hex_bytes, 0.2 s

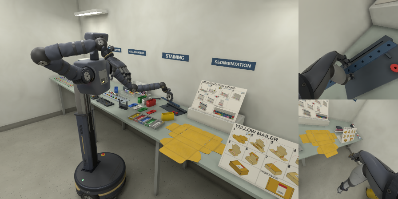R -168 245 967, 0 100 0, 97 0 -26, 96, tips 15 -12 123, 21 106 124, 4 106 125, -13 107 122, -28 104 102. L 247 686 1762, 0 100 0, -83 0 -56, 21, tips 15 -29 124, 24 -65 125, 6 -65 125, -10 -41 56, -22 -42 51. Base. Camera 777, 1 36 93, 100 -2 0

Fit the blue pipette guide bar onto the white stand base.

8008008008008008000008008008008008008008008008008008008008008008005FC86A6CB80F8047D1F018008008008008008008008008008017EA7F8800800800800800800
